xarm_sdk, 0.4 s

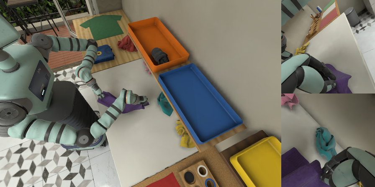R 643 -74 889, 1 0 -100, 97 23 1, 0, tips 14 37 102, 18 48 105, 4 46 104. L 358 4 889, 2 -2 -100, -72 69 -2, 0, tips 13 -36 103, 19 -46 105, 4 -46 104. Base. Camera 586 -464 1696, 6 50 -86, 100 -10 1
right.set_servo_cartesian([643.1, -74.1, 889.5, 179.3, -0.1, 103.4])
right.set_gripper_position(0)
right.move_thumb(13.7, 36.7, 102.4)
right.move_index(17.9, 48.0, 105.0)
right.move_middle(4.0, 45.9, 104.1)
left.set_servo_cartesian([358.3, 4.3, 889.1, -178.6, 0.1, -133.9])
left.set_gripper_position(0)
left.move_thumb(12.6, -36.2, 102.8)
left.move_index(18.5, -45.6, 104.7)
left.move_middle(3.7, -45.9, 103.7)
base.move(0.0, 0.0, 0.0)

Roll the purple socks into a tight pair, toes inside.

right.set_servo_cartesian([648.0, -56.5, 864.2, 179.2, 0.0, 103.4])
right.move_thumb(14.7, 48.8, 97.2)
right.move_index(16.9, 36.0, 99.9)
right.move_middle(4.2, 42.7, 102.7)
left.set_servo_cartesian([363.0, 21.7, 864.9, -178.6, 0.1, -133.9])
left.move_thumb(15.1, -49.7, 96.9)
left.move_index(16.5, -36.3, 100.6)
left.move_middle(3.9, -42.4, 101.9)
base.move(0.0, -0.1, 0.0)
